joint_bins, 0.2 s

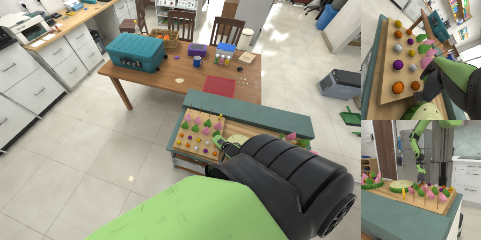R joints -33 32 92 -22 15, 275 -395 83, 3 -31 -95, 99 10 0, 26, tips 15 18 125, 15 74 125, 6 44 75, -10 40 66. Torso joints 936. Base. Head -28 58. Camera 111 -33 896, 47 -25 -85, -47 -88 0

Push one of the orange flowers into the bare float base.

133 122 116 135 122 68 128 128 128 128 128 128 128 128 128 128 128 128 128 128 128 128 128 128
